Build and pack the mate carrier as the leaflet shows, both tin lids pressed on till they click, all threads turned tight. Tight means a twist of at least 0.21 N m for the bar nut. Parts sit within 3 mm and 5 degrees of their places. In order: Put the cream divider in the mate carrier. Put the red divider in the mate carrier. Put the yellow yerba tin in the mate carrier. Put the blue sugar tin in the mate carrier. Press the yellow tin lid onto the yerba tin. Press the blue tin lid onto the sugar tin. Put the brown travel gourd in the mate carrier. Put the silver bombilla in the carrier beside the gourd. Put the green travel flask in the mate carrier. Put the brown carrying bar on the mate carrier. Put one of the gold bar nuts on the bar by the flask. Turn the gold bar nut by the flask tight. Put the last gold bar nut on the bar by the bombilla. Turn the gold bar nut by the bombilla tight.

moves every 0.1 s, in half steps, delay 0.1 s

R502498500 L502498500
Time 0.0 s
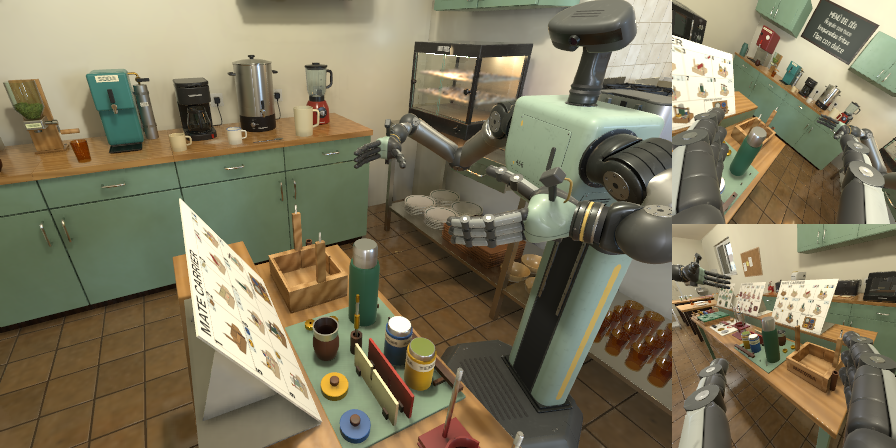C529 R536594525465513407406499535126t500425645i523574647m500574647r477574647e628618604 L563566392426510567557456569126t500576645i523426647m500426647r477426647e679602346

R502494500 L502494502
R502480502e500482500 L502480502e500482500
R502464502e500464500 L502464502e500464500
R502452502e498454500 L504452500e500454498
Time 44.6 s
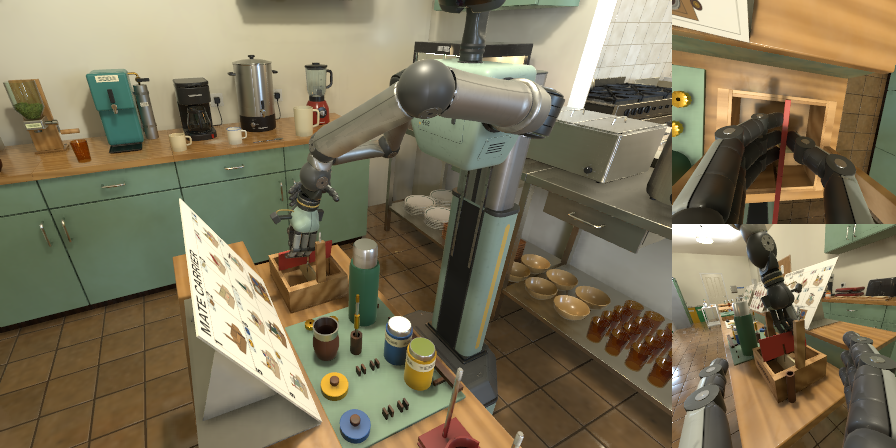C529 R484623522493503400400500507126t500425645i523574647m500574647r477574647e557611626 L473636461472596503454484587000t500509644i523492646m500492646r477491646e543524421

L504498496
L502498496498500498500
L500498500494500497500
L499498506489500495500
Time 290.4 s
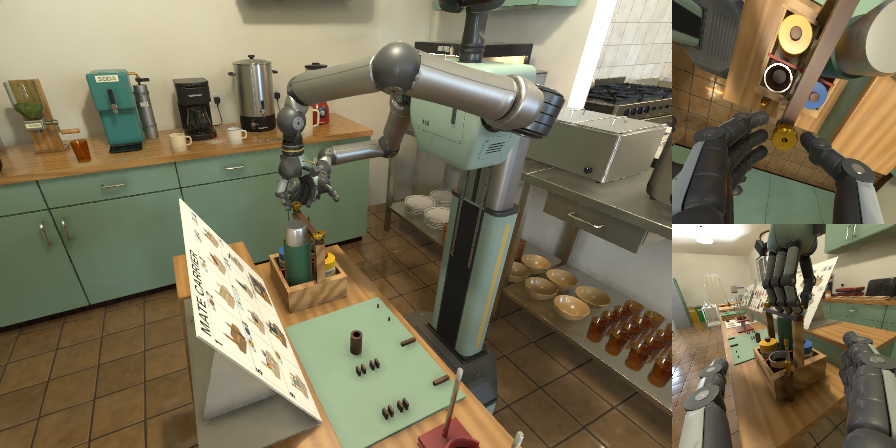C529 R484623522493503400400500507126t500425645i523574647m500574647r477574647e557611626 L473612488500600500444500417036t500528645i523474646m500474647r477474646e534519449

L502498498500388500500e498504504
L502500498500390500500e498502504
L502500500500390500500e500500504
L502498500500390500500e498504504
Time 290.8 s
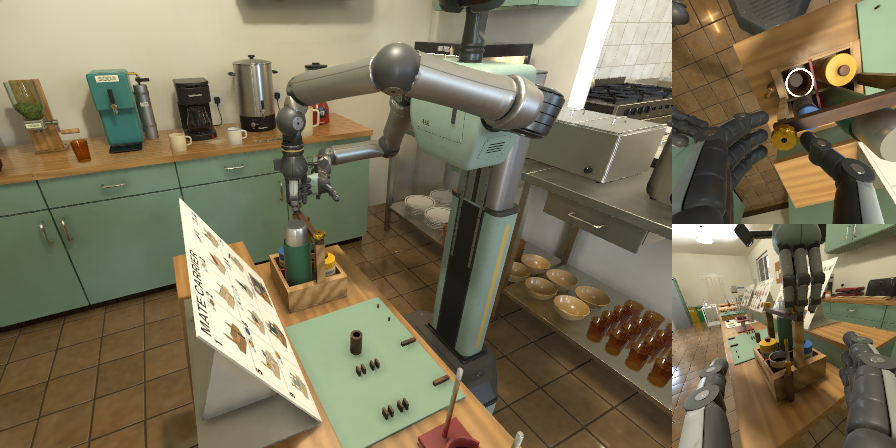C529 R484623522493503400400500507126t500425645i523574647m500574647r477574647e557611626 L473612487500600500524500403036t500528645i523474646m500474647r477474646e534519449

L504498498500388500500e500504500
L504498498500388502500e500500500
L504498498500390502500e500498502
L504498498502388500500e498504502
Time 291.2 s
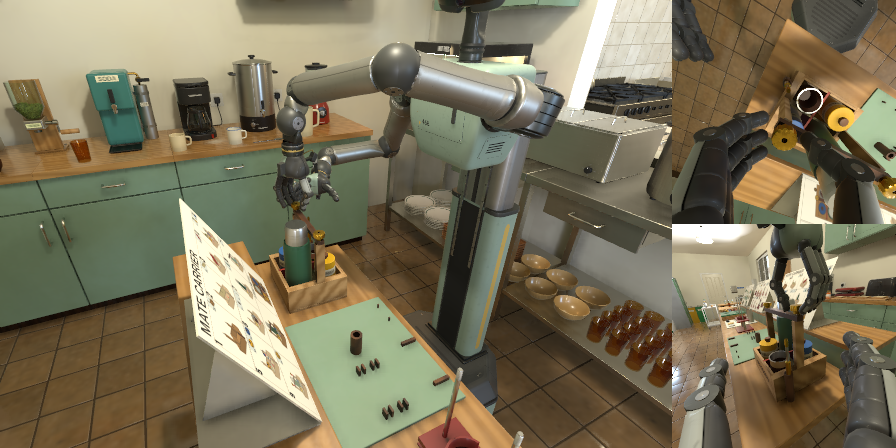C529 R484623522493503400400500507126t500425645i523574647m500574647r477574647e557611626 L473612487500600499588500452036t500528645i523474646m500474647r477474646e534518449

L504498498502390500500e498504502
L502498498500396500500
L502498498500436500500
L504500500500476500500
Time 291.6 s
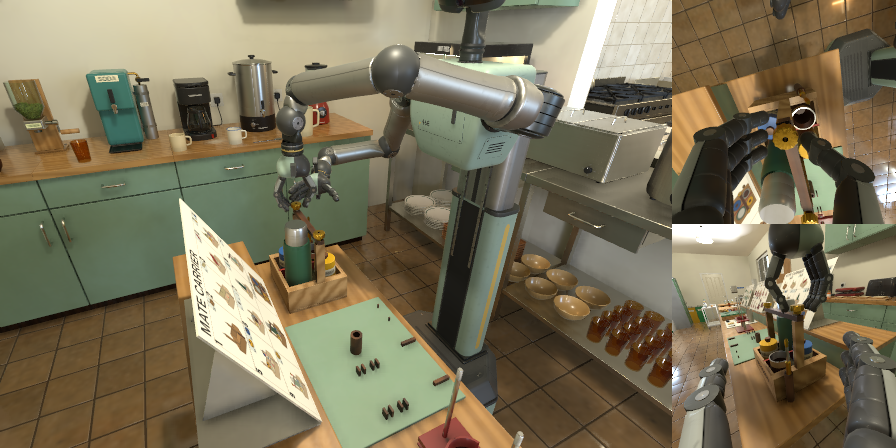C529 R484623522493503400400500507126t500425645i523574647m500574647r477574647e557611626 L473612487500600500599500516036t500528645i523474646m500474647r477474646e533520448

L504498500
hold
hold
hold
L504498498502502502500t500496500i500503500m500504500r500503500
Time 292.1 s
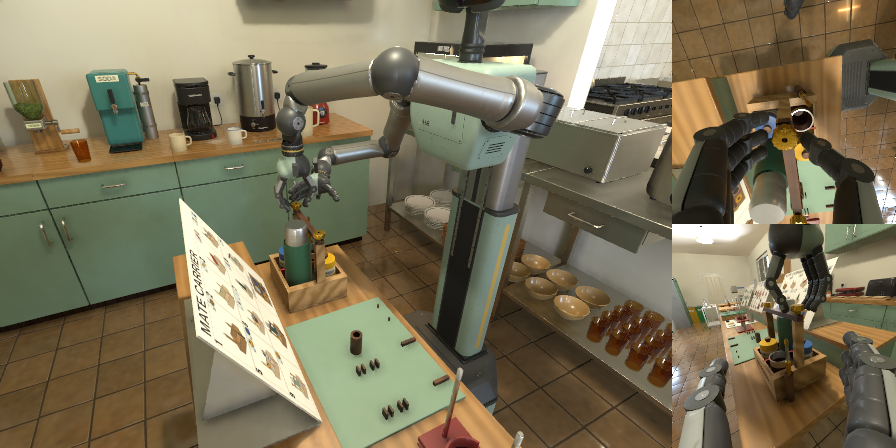C529 R484623522493503400400500507126t500425645i523574647m500574647r477574647e557611626 L473612487500600499598500521036t500528645i523474646m500474647r477474646e533521448

L506498497502504502500t500493500i500507500m500507500r500506500
L506498499502508500500t500490500i500510500m500510500r500509500
L504498500500514500500t500495500i500505500m500505500r500504500e501492508
L504498500500530500500t500500499i500505500m500500499r500504500
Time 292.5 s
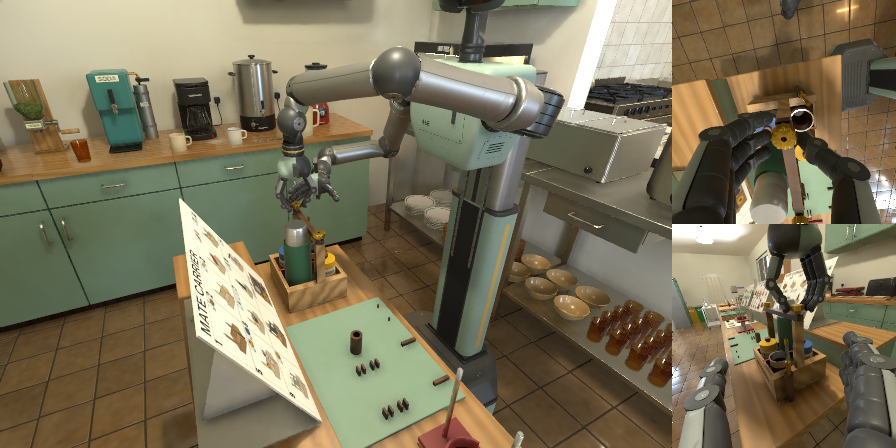C529 R484623522493503400400500507126t500425645i523574647m500574647r477574647e557611626 L473612487500600501599500517024t500522645i523482647m500479647r477481646e534520447

L506498499500550500500t500494498i500502499m500504498
L506500499500576500500t500483494i500507498m500511497r500507498
L506498497500598502500t500475489i500511496m500517495r500511496e506472513
L506498497500606502500t500475488i500511496m500519494r500511496
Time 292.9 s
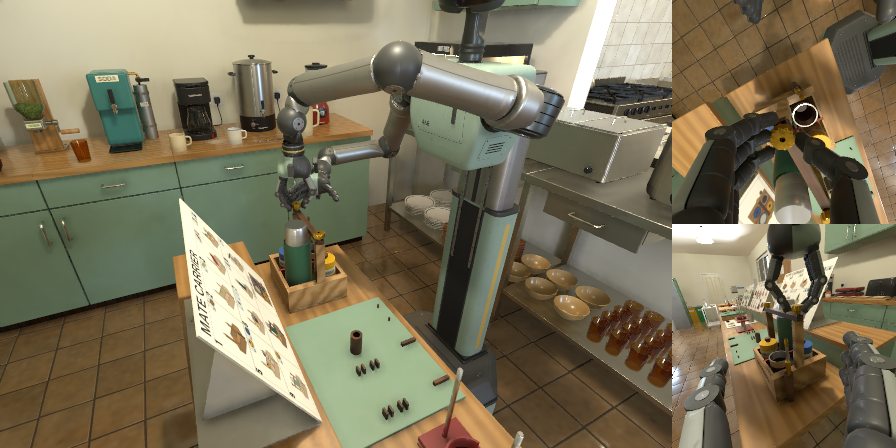C529 R484623522493503400400500507126t500425645i523574647m500574647r477574647e557611626 L473612487500600500596500472023t500519644i523487645m500478647r477486645e535515448

L504498498500610502500t500478489m500521493
L502498500500612500500t500482492i500502499m500521493r500502499
L502496502498610500500t500485494i500499501m500518495r500499501
L502496502498612502500t500487495i500497501m500517495r500497501e502484520
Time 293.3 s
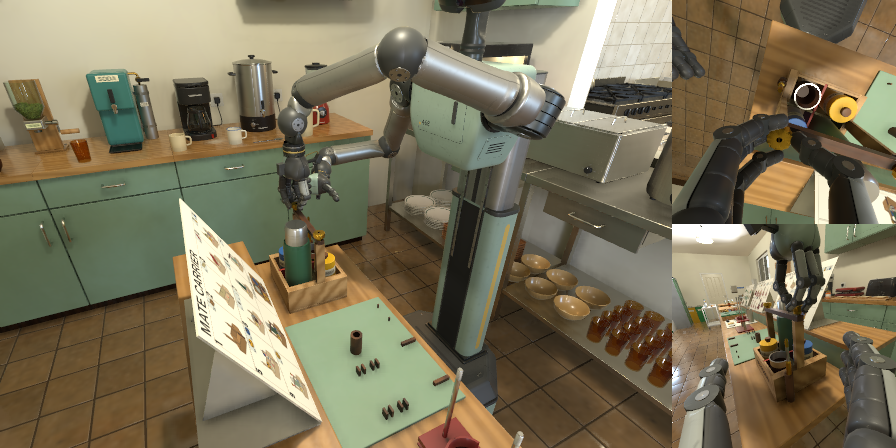C529 R484623522493503400400500507126t500425645i523574647m500574647r477574647e557611626 L473612486500600501545501411022t500516643i523495642m500476647r477494642e536510451

L504498502500610500500t500488495i500497501e499496510
L504498502500610500500t500489496i500497501m500516496r500497501e497504508
L504498502498608500500t500490496m500518495e497504508
L506498501498612502500i500498501m500517495r500498501e497504506
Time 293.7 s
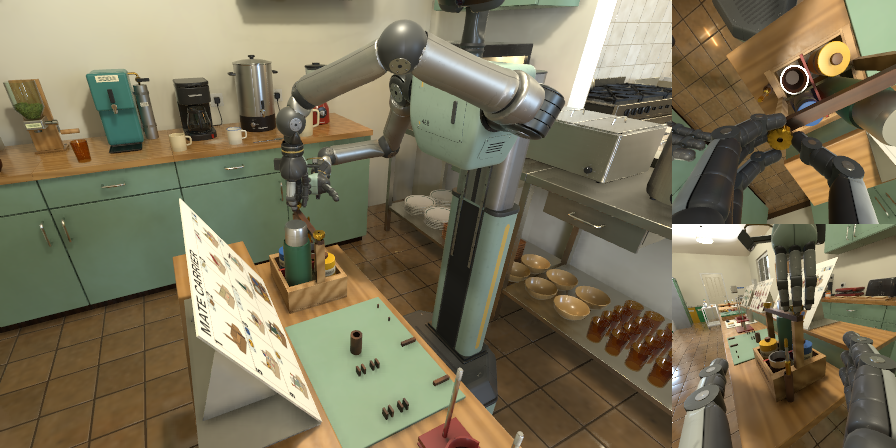C529 R483623522493503400400500507126t500425645i523574647m500574647r477574647e557611626 L472612486500600501466501406023t500517644i523492643m500476648r477491644e536509452

L506498501498610502500t500490496e497504506
L506498501498610500500e497506506
L506498499498608500500m500515496e497506506
L506498499500610500500e496506504
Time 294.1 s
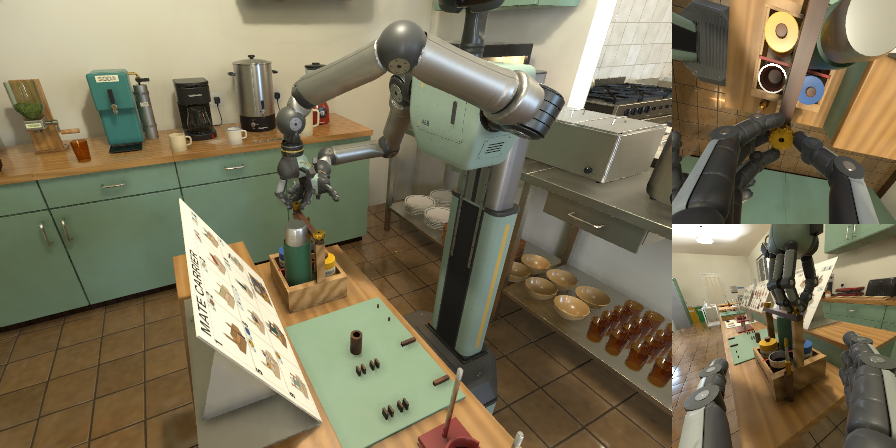C529 R484623522493503400400500507126t500425645i523574647m500574647r477574647e557611626 L472612487500600500408500461023t500519645i523491644m500478647r477490644e536509453

L506498499500610502500m500514496e498502504
L506498499498608502500e498504504
L506498497498610502500e498504502
L506500497498610500500e498502504
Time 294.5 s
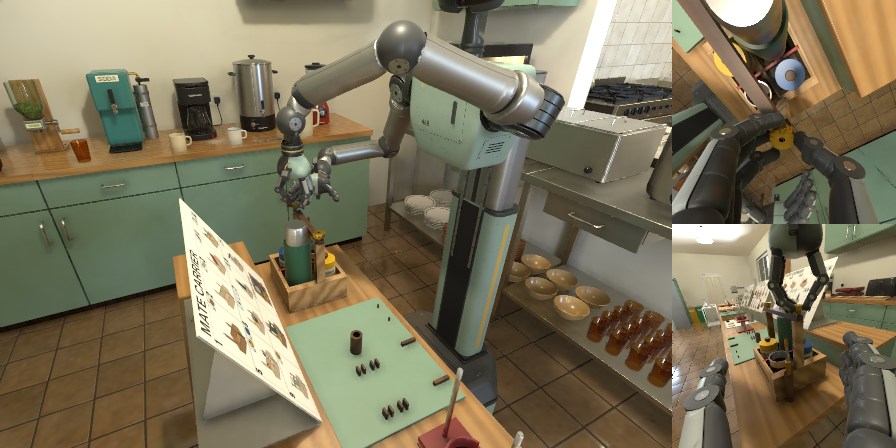C529 R484623522493503400400500507126t500425645i523574647m500574647r477574647e557611626 L472612488500600500408499540023t500519645i523491644m500478647r477490644e536509453

L506498497500612502500e498500504
L506498497500612502500e500500502
L506498497500610502500e498504500
L506498497498608502500e498502502
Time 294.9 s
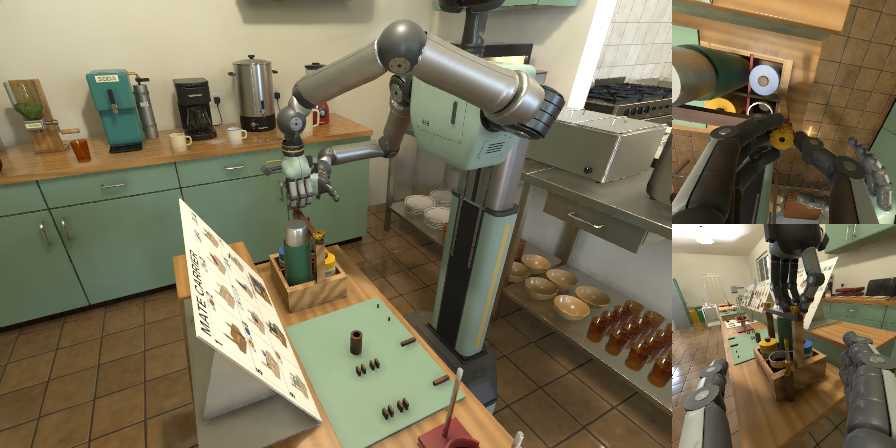C529 R484623522493503400400500507126t500425645i523574647m500574647r477574647e557611626 L473612488500600501468499595023t500519645i523491644m500478647r477490644e536509453

L506498497498608502500e498500504
L506498497500608500500
L506498497500602500500
L506498497500564500500
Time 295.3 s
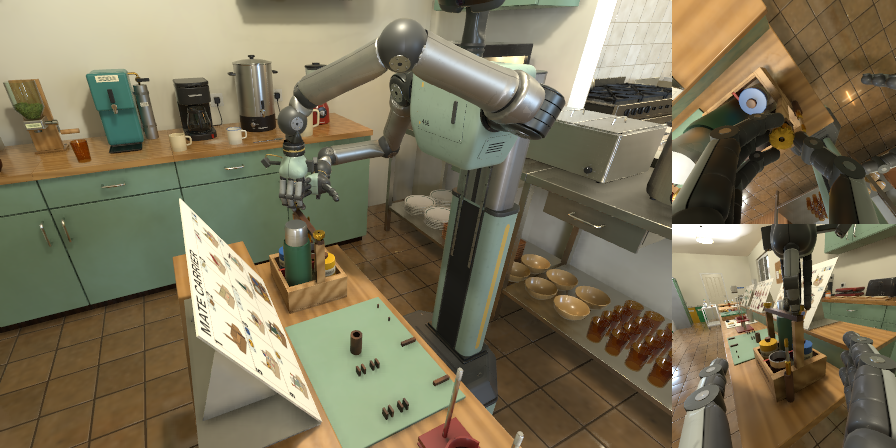C529 R484623522493503400400500507126t500425645i523574647m500574647r477574647e557611626 L473612488500600500546500589023t500519645i523491644m500478648r477490644e537506455

hold
L504498498500504500500
hold
hold
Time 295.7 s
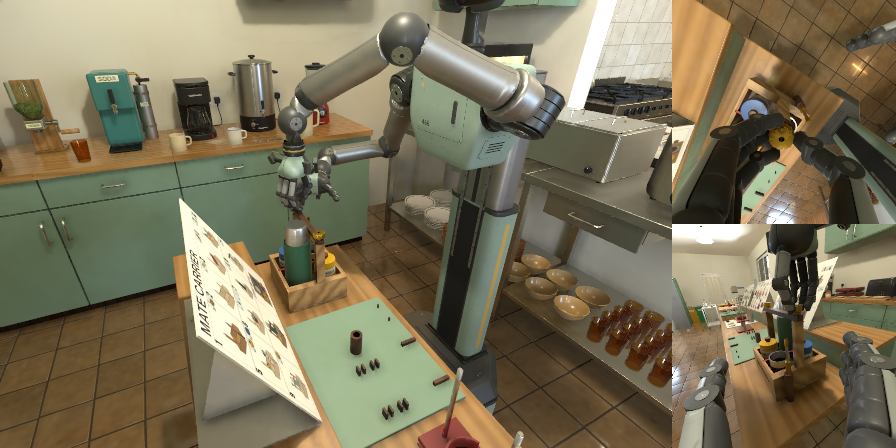C529 R484623522493503400400500507126t500425645i523574647m500574647r477574647e557611626 L474612488500600500562500578023t500519645i523491644m500478648r477490644e538505456

L502498496t500494498m500507498
L499498494t500501500m500501500
L499498494500496500500m500499500
L501498494500490502500i500499500r500499500
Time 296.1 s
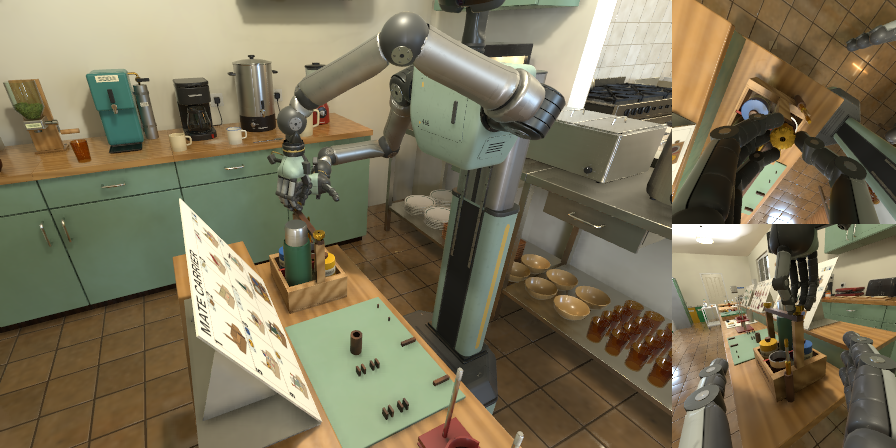C529 R484623522493503400400500507126t500425645i523574647m500574647r477574647e557611626 L473612487500600500562500579026t500521645i523491644m500478648r477490644e537506456

L502498496502480502500t500499499i500498500m500498500r500498500
L502498498502464500500t500500499i500497500m500498500r500497500
L502498498500434500500t500503500i500494501m500495500r500494501
L502498498500404500500t500507499i500488501m500494499r500489501
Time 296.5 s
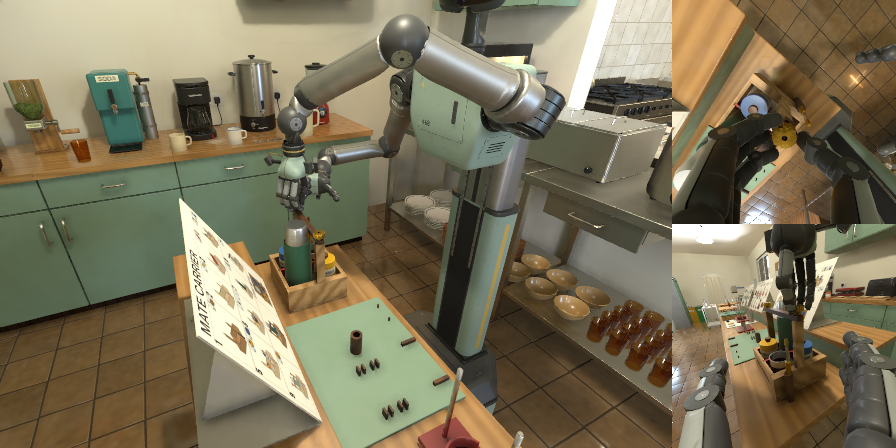C529 R484623522493503400400500507126t500425645i523574647m500574647r477574647e557611626 L473612487500600500536500593030t500523645i523488644m500475648r477486644e537508453

L502498498500392500500t500507500i500488502m500497499r500489502
L504500500500390498500t500506499i500491501m500500499
L504498500502390498500t500501500i500495501m500502500r500495501
L504498500502390500500t500499500i500497501
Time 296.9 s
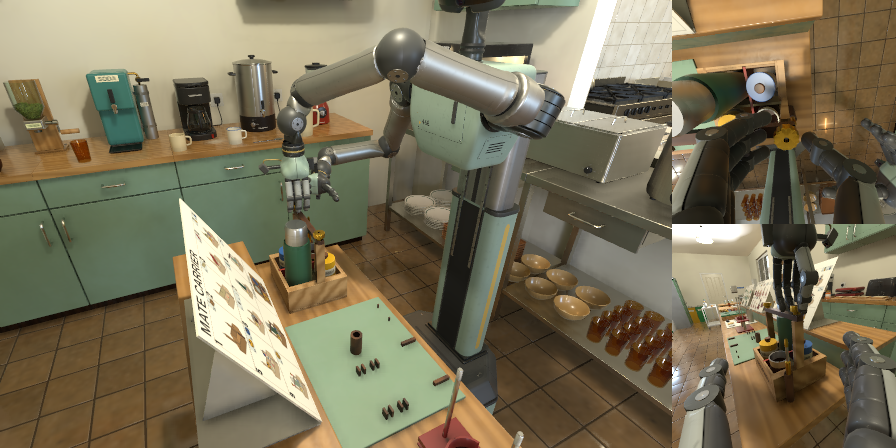C529 R484623522493503400400500507126t500425645i523574647m500574647r477574647e557611626 L473612487500600501456499590039t500530645i523476646m500473647r477476646e535514449

L504498500500390500500t500498500m500501500
L504498502500390498500e494522499
L504498502500386498500e496512502
L504498500500386500500e498504502
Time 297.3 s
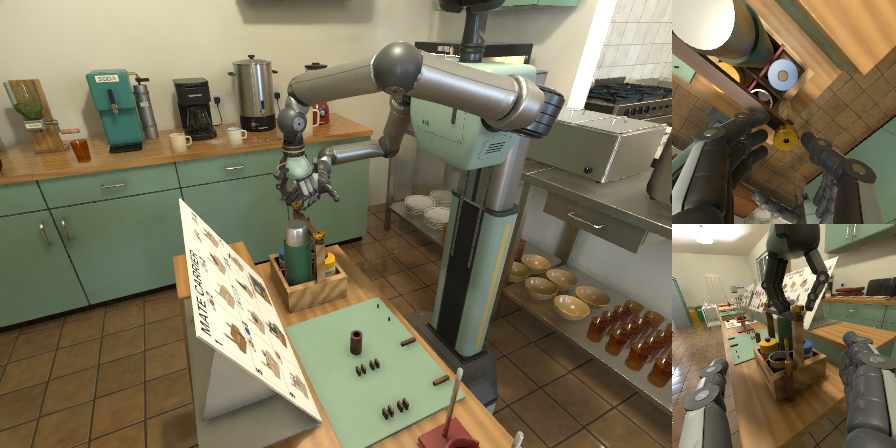C529 R484623522493503400400500507126t500425645i523574647m500574647r477574647e557611626 L473612487500600501404500527037t500528645i523474647m500474647r477474646e534519447

L504500500500390500500e498502504
L504498500500388500500e499500506
L502498502502390498500e499502506
L502498500502388498500e499500506
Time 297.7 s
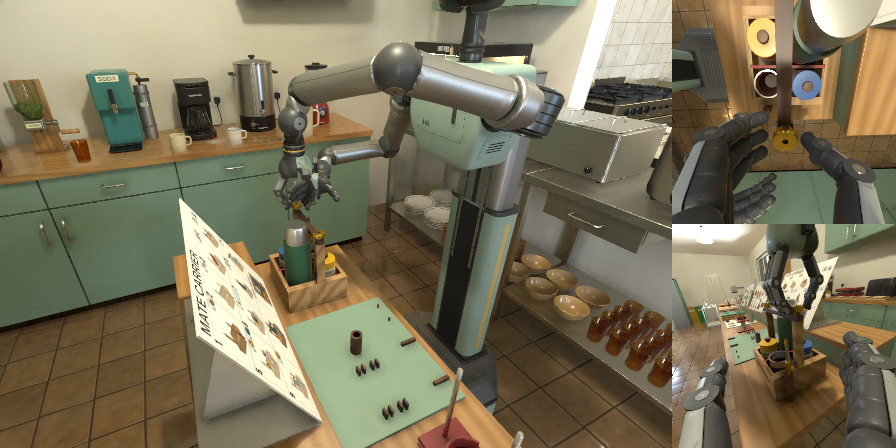C529 R484623522493503400400500507126t500425645i523574647m500574647r477574647e557611626 L473612487500600501415500447037t500528645i523474647m500474647r477474646e534518447

L502498500500390500500e498504504
L502498500500388500500e498504504
L504500500502390500500e498502504
L502498498502386500500e499496506
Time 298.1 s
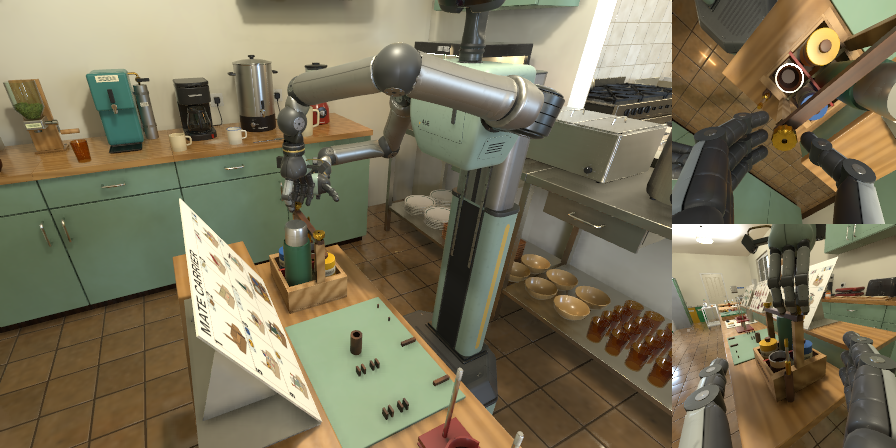C529 R484623522493503400400500507126t500425645i523574647m500574647r477574647e557611626 L473612487500600501481500402037t500528645i523474647m500474647r477474646e534519447

L502498498500386498500
L502498498500388498500e497506506
L504500500502390500500e500498502
L504498500500390500500e500500502
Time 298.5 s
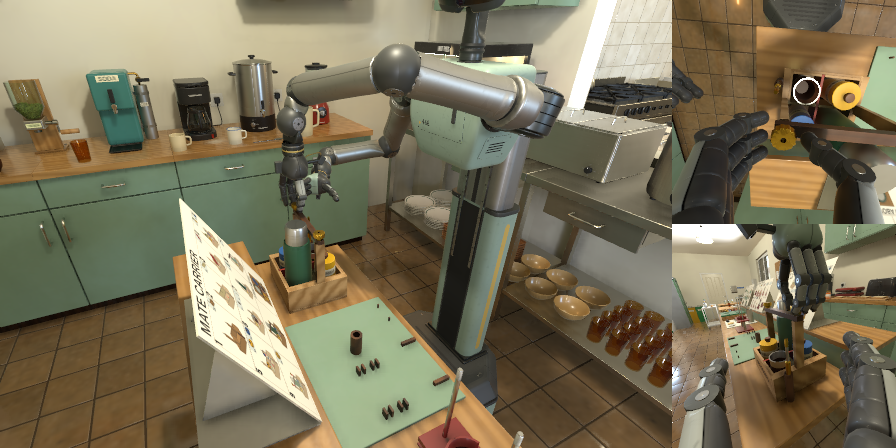C529 R484623522493503400400500507126t500425645i523574647m500574647r477574647e557611626 L473612487500600500561501421037t500528645i523474647m500474647r477474646e534519448

L504498498500390500500e498504504
L502498498502390500500e498500504
L502498498502388500500e498506500
L504498498500396500500
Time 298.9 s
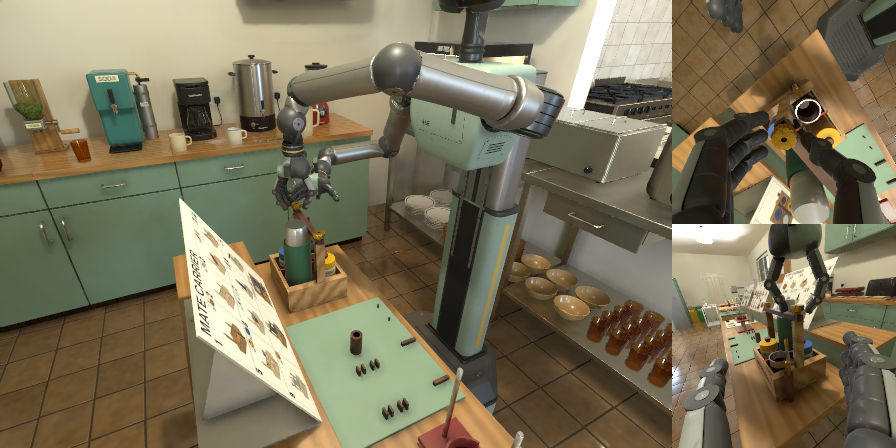C529 R484623522493503400400500507126t500425645i523574647m500574647r477574647e557611626 L473612487500600501598500481037t500528645i523474647m500474647r477474646e534519448

L504498500500436500500
L504498498500476500500
hold
hold
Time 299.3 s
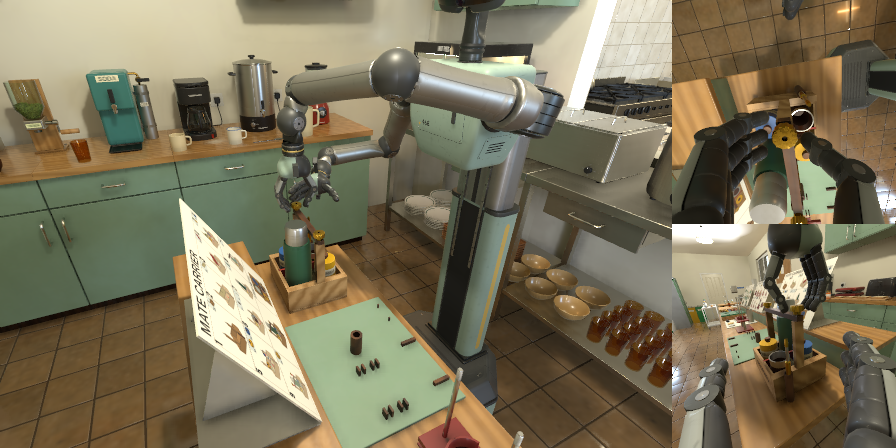C529 R484623522493503400400500507126t500425645i523574647m500574647r477574647e557611626 L473612487500600500598500520037t500528645i523474647m500474647r477474646e533521447

hold
L502498500t500497500i500504500m500504500r500503500
L502498502500502500500t500494500i500507500m500507500r500507500
L504498500500506500500t500491500i500505500m500510500r500510500
L504498500500512500500t500491500i500505500m500505500r500505500
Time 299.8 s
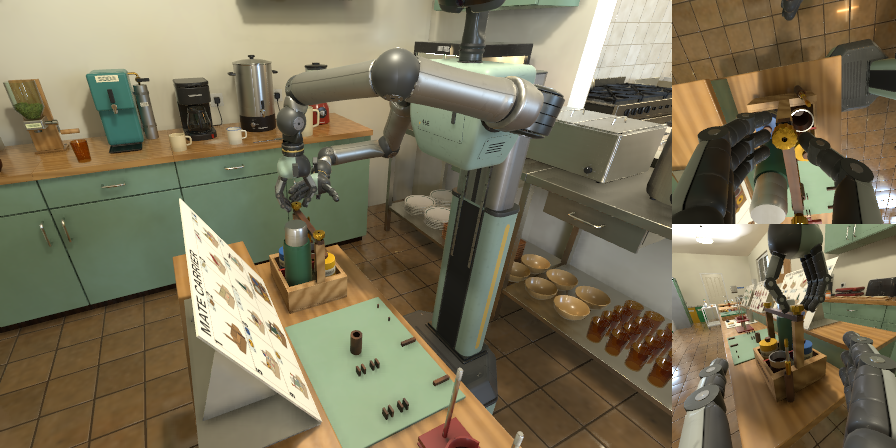C529 R484623522493503400400500507126t500425645i523574647m500574647r477574647e557611626 L473612487500600500598500518026t500524645i523480647m500480647r477480646e533521447

L504498500500530500500t500496500i500505500m500501500r500505500
L506498499500550500500t500491496i500505498m500507497r500504498e501484512
L506500497500576500500t500481491i500509496m500514495r500509496
L506500497500598502500t500476488i500511495m500517493r500510495
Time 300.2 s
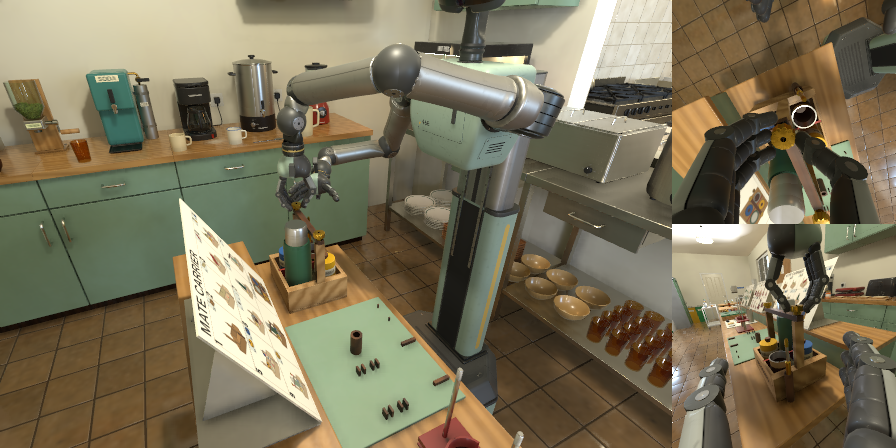C529 R484623522493503400400500507126t500425645i523574647m500574647r477574647e557611626 L473612487500600500598500482023t500519644i523486645m500479647r477487645e534518448

L504498498500608502500t500479490i500508497m500518494r500507497
L504496498500608500500t500480491i500506499m500521493r500505499e506470521
L502496500500610500500t500481492i500503500
L502496500498608500500t500482492m500523492
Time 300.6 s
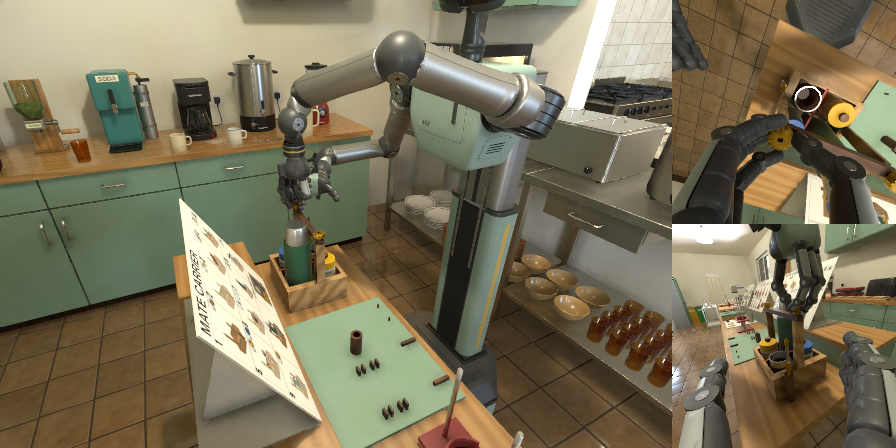C529 R484623522493503400400500507126t500425645i523574647m500574647r477574647e557611626 L473612486500600500555500416022t500517643i523495642m500477647r477495642e536512450

L502496500498612500500t500483493m500523493
L502498502500610500500t500485494i500499501m500522493r500499501e499494512
L502498502500608500500t500486494i500498501m500519494r500498501e496506502
L504498502500610500500t500487495i500497501m500518495r500498501e496506504
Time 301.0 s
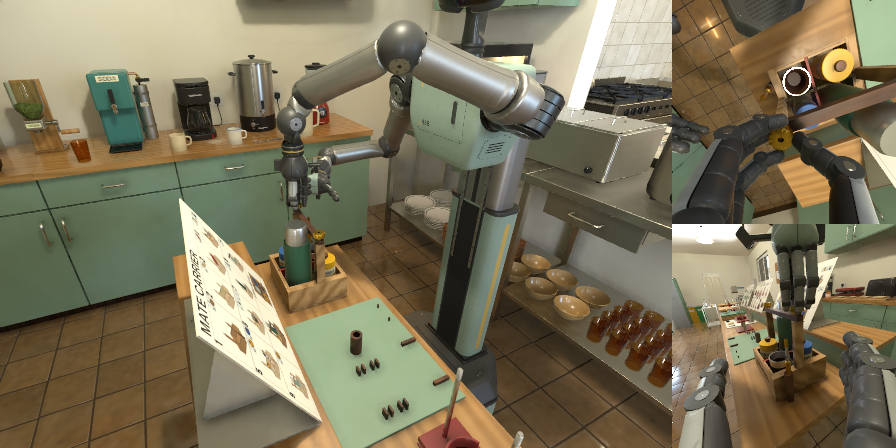C529 R484623522493503400400500507126t500425645i523574647m500574647r477574647e557611626 L473612486500600500476500403022t500517644i523495643m500478647r477494643e536509452

L504498502498610500500t500488496m500516496r500498501e499502508
L504498502498610502500t500489496i500498501m500518495r500498501e497504508
L504498502500612502500t500490496i500498501r500498501e496506504
L504498500500608500500m500516495r500498501e496506504
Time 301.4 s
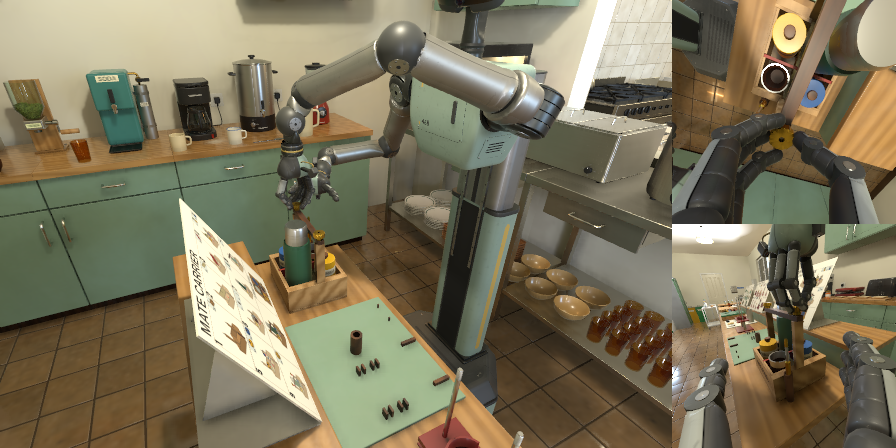C529 R484623522493503400400500507126t500425645i523574647m500574647r477574647e557611626 L472612487500600500413500451022t500519644i523492644m500478648r477492644e536509453

L504498500498610500500t500490496i500498500e497504508
L504498502498610502500m500515495e499502506
L506498499500610502500i500499500r500499500e498502504
L506498499500608500500e498504502
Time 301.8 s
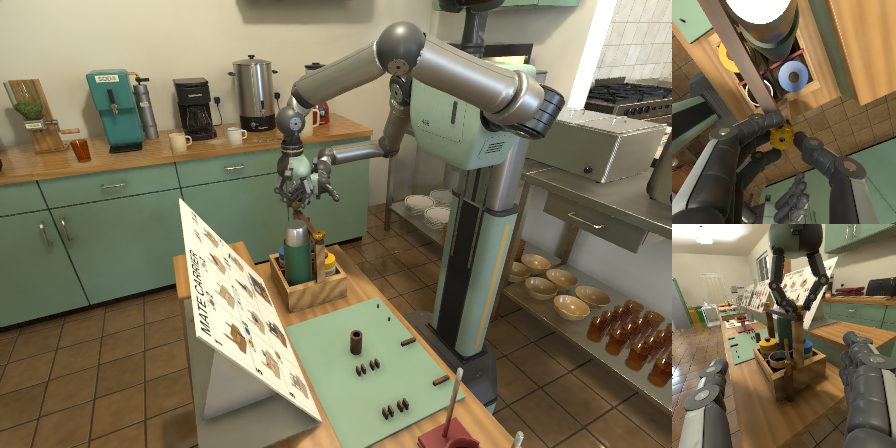C529 R484623522493503400400500507126t500425645i523574647m500574647r477574647e557611626 L472612488500600500405500531023t500519645i523490644m500479647r477491644e536509453

L506498499500610500500e498502504
L506498499500610502500t500487495i500501500m500515495e496504502
L506498499500608502500m500516495r500501500e498502502
L506498499500610502500t500486495e498500504
